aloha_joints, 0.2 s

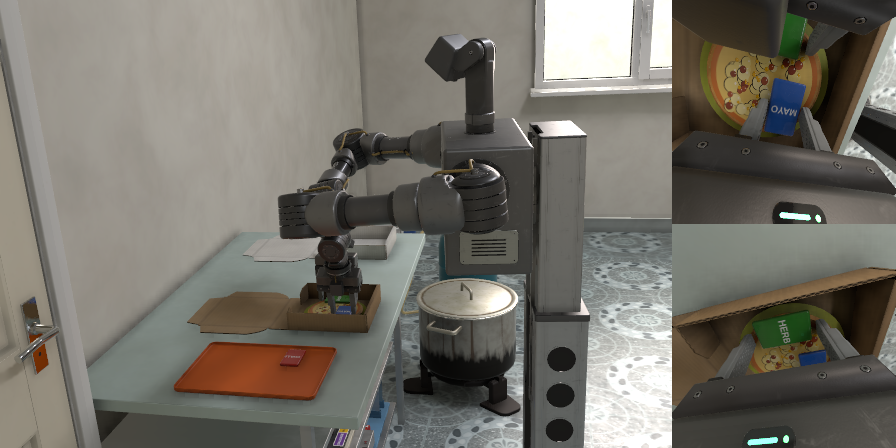R joints 86 38 -110 118 -67 -13 83, 424 -229 34, 1 8 -100, -100 10 0, 85. L joints 84 -12 -108 89 -58 -7 93, 399 -141 35, -2 -26 -97, -100 10 -1, 44. Torso joints 725. Base. Camera 148 1584 804, 14 -95 -29, -99 -13 -7
[1.463, -0.207, -1.888, 1.549, -1.014, -0.129, 1.629, 0.40, 1.493, 0.660, -1.917, 2.067, -1.165, -0.231, 1.456, 0.77, 0.725, 0.000, 0.000, 0.000]

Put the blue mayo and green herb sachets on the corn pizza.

[1.463, -0.208, -1.888, 1.549, -1.014, -0.129, 1.629, 0.55, 1.493, 0.660, -1.917, 2.067, -1.165, -0.230, 1.456, 0.77, 0.725, 0.000, 0.000, 0.000]
